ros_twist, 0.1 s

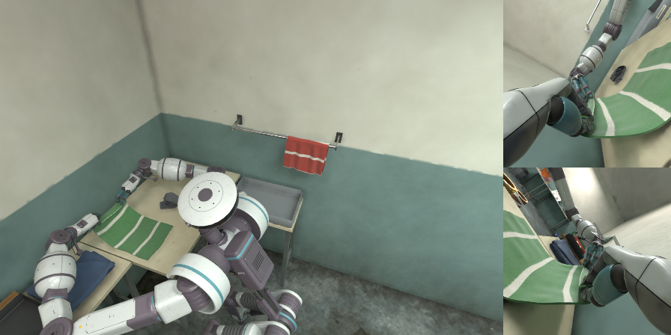R 881 -118 938, 31 58 -76, -32 81 48, 0, tips 19 48 153, 30 62 155, 3 63 155. L 862 75 941, 43 -49 -76, 15 86 -48, 0, tips 18 -50 153, 30 -63 155, 5 -65 155. Base. Camera -344 633 2093, 35 -72 -59, -90 -44 1

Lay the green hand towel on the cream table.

right_twist: {linear: {x: -0.006, y: -0.007, z: -0.015}, angular: {x: -0.01, y: 0.04, z: 0.01}}
right_gripper: {position: 0.000}
right_thumb: {thumb_x: 0.000, thumb_y: 0.000, thumb_z: 0.000}
right_index: {index_x: 0.000, index_y: 0.000, index_z: 0.000}
right_middle: {middle_x: 0.000, middle_y: 0.000, middle_z: 0.000}
left_twist: {linear: {x: -0.008, y: -0.002, z: -0.015}, angular: {x: 0.01, y: 0.06, z: -0.02}}
left_gripper: {position: 0.000}
left_thumb: {thumb_x: 0.000, thumb_y: 0.000, thumb_z: 0.000}
left_index: {index_x: 0.000, index_y: 0.000, index_z: 0.000}
left_middle: {middle_x: 0.000, middle_y: 0.000, middle_z: 0.000}
cmd_vel: {linear: {x: 0.000, y: 0.000}, angular: {z: 0.00}}
